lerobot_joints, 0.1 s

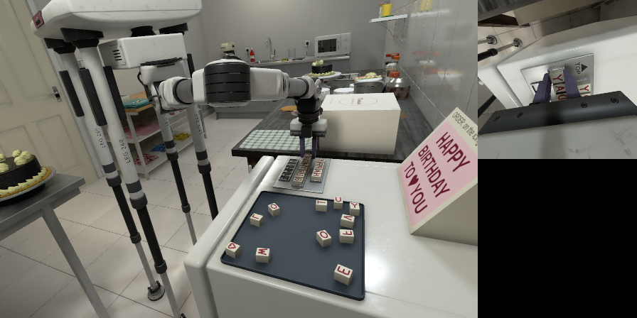R joints 15 99 -100 116 -86 77 -11, 566 293 29, 0 -1 -100, 93 36 -1, 25. Torso joints 650. Base. Camera 989 -406 409, -68 60 -42, 70 70 -12
{"j1.pos": 14.5, "j2.pos": 99.4, "j3.pos": -100.3, "j4.pos": 116.0, "j5.pos": -85.7, "j6.pos": 77.4, "j7.pos": -11.3, "grip.pos": 23, "t1.pos": 649.8, "forward.pos": 0.0, "left.pos": 0.0, "turn_left.pos": 0.0}

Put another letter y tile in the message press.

{"j1.pos": 14.6, "j2.pos": 99.3, "j3.pos": -100.2, "j4.pos": 116.0, "j5.pos": -85.6, "j6.pos": 77.3, "j7.pos": -11.4, "grip.pos": 36, "t1.pos": 649.8, "forward.pos": 0.0, "left.pos": 0.0, "turn_left.pos": 0.0}
